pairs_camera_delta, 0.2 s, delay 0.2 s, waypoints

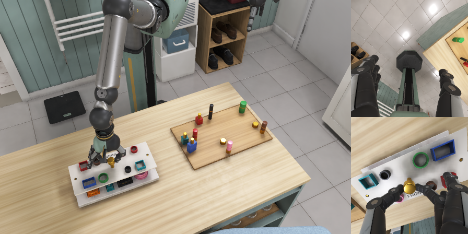R -242 159 1193, -2 67 74, -100 5 -7, 20, tips 0 -20 144, 23 78 145, 0 18 145, -23 78 145. L 360 -453 1485, -1 66 75, -37 69 -62, 126, tips 0 76 145, 23 -74 147, 0 -74 147, -23 -74 147. Base. Camera 1122, 0 -66 -75

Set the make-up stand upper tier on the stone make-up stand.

R: position x=+0 y=+5 z=+6 rotation rx=+0.4 ry=+0.1 rz=-0.3 grip=-15 thumb thumb_x=+0 thumb_y=+29 thumb_z=-14 index index_x=+0 index_y=+0 index_z=+0 middle middle_x=+0 middle_y=-41 middle_z=-26 ring ring_x=+0 ring_y=+0 ring_z=+0 | L: position x=+0 y=+0 z=+0 rotation rx=-0.1 ry=+0.0 rz=+0.0 | base forward=+0 left=+0 turn_left=+0.0
